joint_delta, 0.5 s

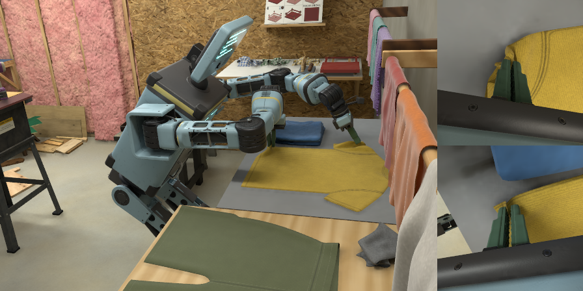R joints 126 4 -81 100 92 -96 4, 415 68 868, 0 5 -100, 100 4 0, 5. L joints 134 19 -98 67 76 -69 54, 741 130 879, 50 2 -86, 4 -100 0, 2. Torso joints 280. Base. Camera 757 -1479 1512, -32 87 -38, 95 32 -7

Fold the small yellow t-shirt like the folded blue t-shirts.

R499545541542509518501501 L524457526454518463478503 B500500500
